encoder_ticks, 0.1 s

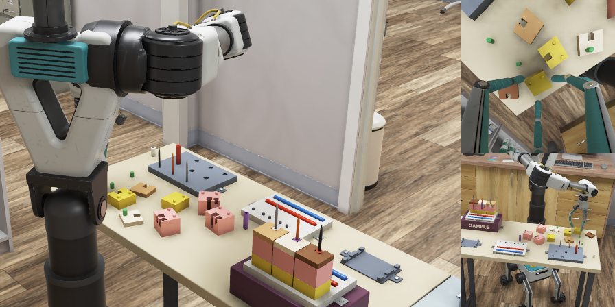R joints 84 8 -108 93 -98 72 98, 388 109 48, 0 0 -100, -98 19 0, 68, tips 0 -41 200, 35 20 199, -35 20 199. Torso joints 467. Base. Camera -1150 -524 902, 89 16 -42, 19 -98 3
3007,2140,816,3109,938,2862,3168,68,0,-41,200,35,20,199,-35,20,199,467,0,0,2048

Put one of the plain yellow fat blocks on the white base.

2997,2139,809,3102,929,2854,3166,69,0,-41,200,35,20,200,-35,20,200,467,0,0,2048
